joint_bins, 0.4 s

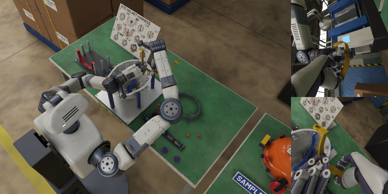R joints 108 12 -86 67 95 -92 44, 587 2 1086, -39 -5 -92, 89 22 -39, 17, tips 15 31 124, 24 64 125, 6 62 126, -10 40 66, -22 39 60. L joints 52 28 -53 131 -17 -72 -3, 573 75 1113, 93 34 -14, -37 81 -46, 0, tips 15 -40 124, 23 -54 125, 6 -52 125, -10 -43 56, -22 -42 51. Torso joints 616. Base. Camera -73 -557 2113, 41 39 -83, 69 -73 0

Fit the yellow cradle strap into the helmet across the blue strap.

128 128 128 128 128 128 128 33 128 129 128 128 127 128 128 127 128 128 128 128 128 128 128 128 128 128 128 128 128 128 0 128 128 128 128 128 128 128 128 128 128 128 128 128 128 128 128 128 128 128
